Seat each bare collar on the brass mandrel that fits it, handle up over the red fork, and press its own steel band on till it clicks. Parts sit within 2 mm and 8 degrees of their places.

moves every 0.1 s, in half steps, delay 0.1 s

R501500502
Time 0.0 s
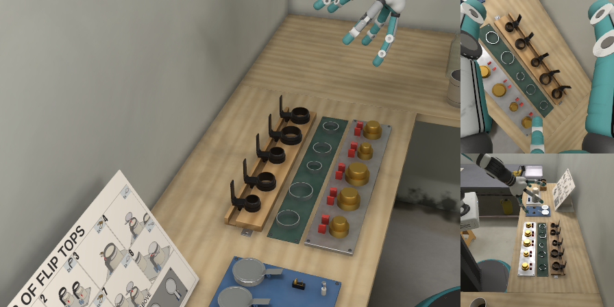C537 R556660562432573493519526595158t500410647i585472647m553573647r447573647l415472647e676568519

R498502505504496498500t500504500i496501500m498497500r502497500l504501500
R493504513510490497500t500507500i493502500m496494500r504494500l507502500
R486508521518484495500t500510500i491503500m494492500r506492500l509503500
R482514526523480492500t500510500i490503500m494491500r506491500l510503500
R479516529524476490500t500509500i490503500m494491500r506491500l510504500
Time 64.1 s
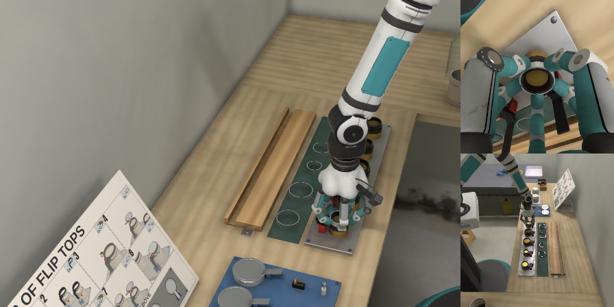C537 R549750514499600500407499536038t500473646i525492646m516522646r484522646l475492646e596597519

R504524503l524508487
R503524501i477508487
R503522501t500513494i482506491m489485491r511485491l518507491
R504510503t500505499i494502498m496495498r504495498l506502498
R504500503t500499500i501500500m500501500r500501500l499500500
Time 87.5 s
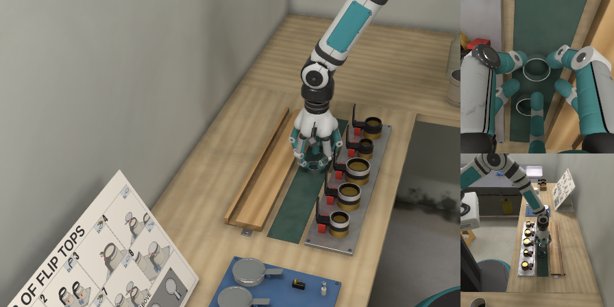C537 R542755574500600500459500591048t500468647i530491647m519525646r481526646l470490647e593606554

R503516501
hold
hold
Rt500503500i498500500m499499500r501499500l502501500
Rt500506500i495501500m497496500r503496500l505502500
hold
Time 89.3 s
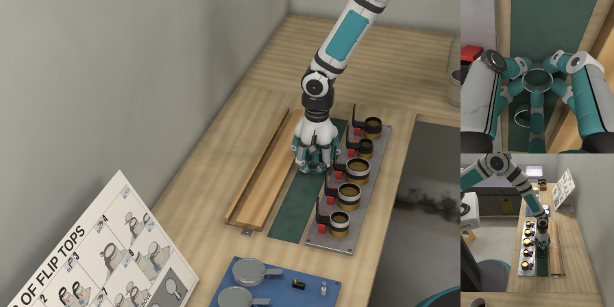C537 R542760574500600500459500591034t500476646i523493646m514521646r485520646l477493646e591609555

R502456499
R503428501
R505414502
R511416503500490500500
R521428505499480498500
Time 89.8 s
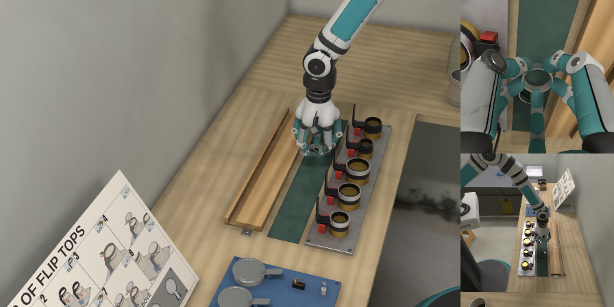C537 R543744574499600500458500591034t500476646i523493646m514521646r485520646l477493646e598600553

R535444511499472498500
R546458514500466500500
R559478516500462500500
R564492518500462500500
R564498518500462500500
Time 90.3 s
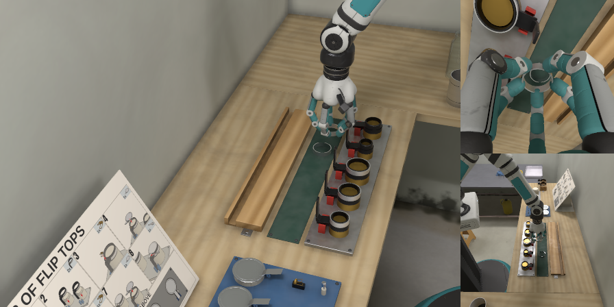C537 R554733577499600500433500575034t500476646i523493646m514521646r485520646l477493646e609589552

R564498518500462500500
R564500518500462500500
R564504518499462498500m494489494
R560514515499464498500
R553526515500470500500
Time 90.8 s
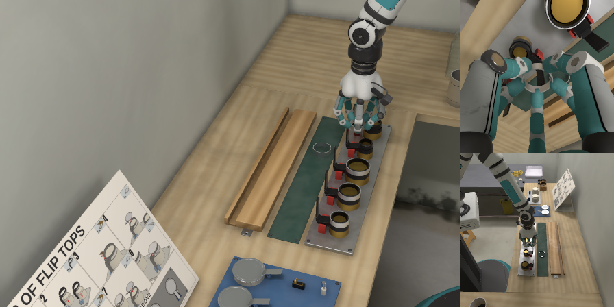C537 R569733581499600499413500550034t500476646i523493646m514521646r485520646l477493646e616584555

R532538510500482500500
R513540502
R502524499
R502508499
hold
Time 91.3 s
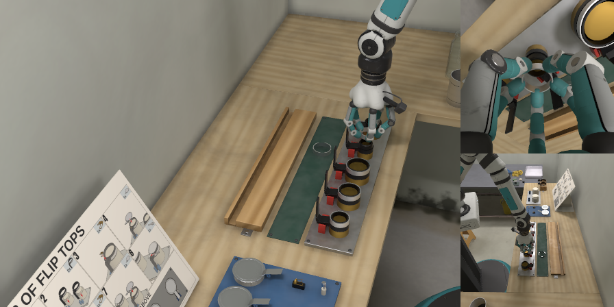C537 R576742583500600499407500536034t500476646i523492646m515520646r485520646l477493646e614588559

hold
R500512500502500499500
R500528500
R503530501
R503524501
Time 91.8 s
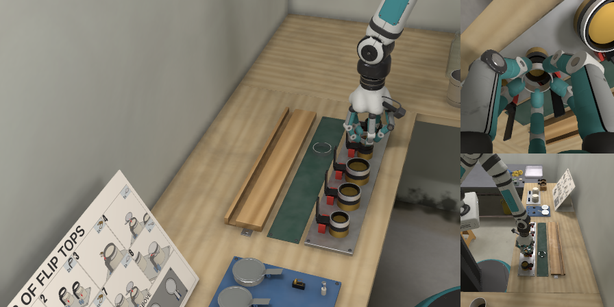C537 R576746584500600499407501536034t500476646i523492646m515520646r485520646l477493646e612590560

R503520501
R500518500
R502510499
R502502499
hold
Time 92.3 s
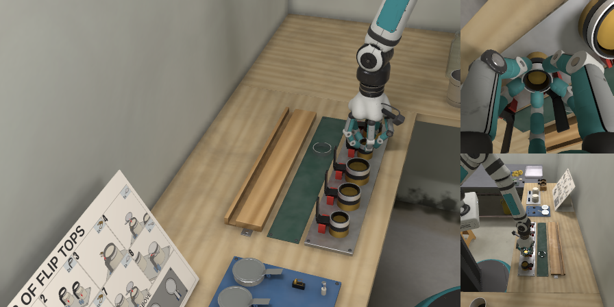C537 R576750584500600499407500537033t500476646i523492646m515520646r485520646l477493646e609593563

hold
R502508499t500513493i482506490m490485491r512486491l517505491
R502514499t500518490i477508486m487480487r515481487l523507487
R502518499i476508486m486480487
R502522499
R502522499r514481487l523508487
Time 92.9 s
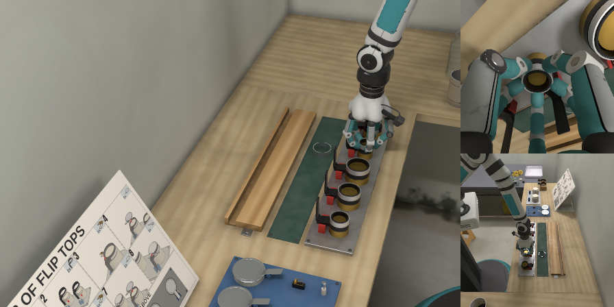C537 R576751584500600500407500536032t500476646i522492646m514519645r486519645l477492645e608594563

Rt500514493i482507490m489485491r511485491l518506490
R502510499t500505498i493503497m496495497r504495497l506502497
R502498499t500499500i500501500m500500501r500501500l499500500
R502496499i501500500m500501500
Rt500499500m501500500r500501500
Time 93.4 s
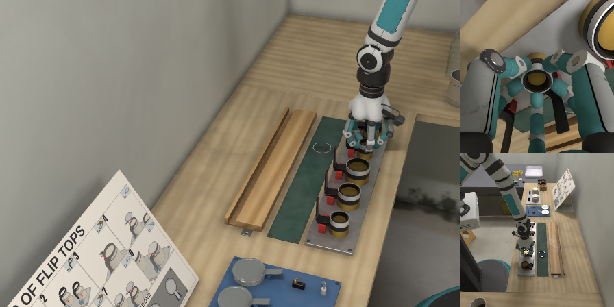C537 R576750584500600499407500536035t500475646i524492646m515521646r485521645l476492646e609594563

Ri501500500m501500500l500500499
Rt500497500i502499500m502502500r499502500l498499500
Rt500496500i503499500m502503500r498502500l497499500
Rm502503499
Ri503499500m501502500r499502500
Rt500499500r499501501l498500501
Rt500499500i502500500m500501501r499501501
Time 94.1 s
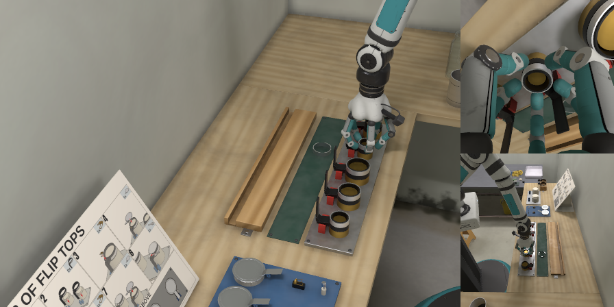C537 R576750584500600499407501536044t500470646i528490646m518524645r483524646l472491646e609594563

Rr499501501
Rm500501501
hold
R503496501t500498500i502500500m501501500r499502500l498499500
R503476501t500495500i505498500m503504500r497505500l494498500
R500456500t500494500i506498500m504504500r497505500
R494438501500506500500m503504500r497504500
R487434505500514500500
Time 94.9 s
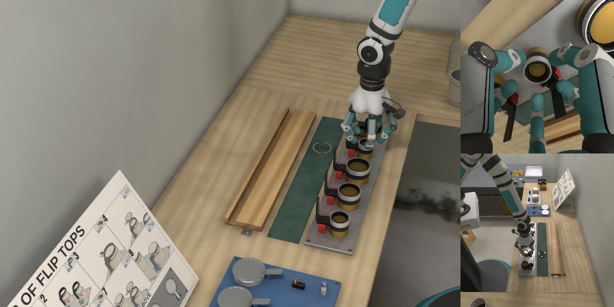C537 R576744584500600500407500537055t500464647i534489646m521528647r479529647l466489647e612590561

R467450511500524500500
R449472518500532500500
R439488521500536500500
R437496522500538500500
R437500522500538500500
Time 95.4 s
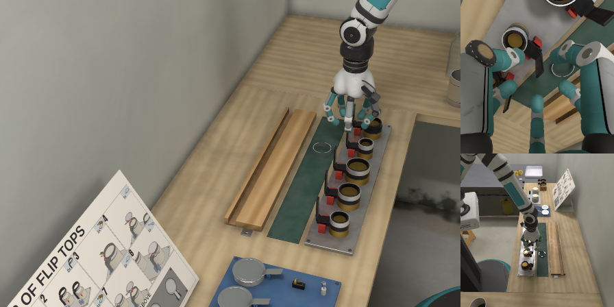C537 R564735588500600500420500560058t500463647i535488646m522530646r478530647l465489647e614587558

R439504521501536502500
R449518518501532502500
R459534513501526502500
R477542508501516502500
R493538504
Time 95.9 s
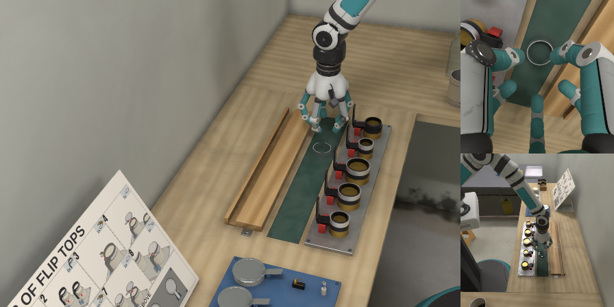C537 R550740592500600500441500581058t500463647i535488646m522530646r478530647l465489647e605596561

R503522501
hold
R502500499
hold
R502502499
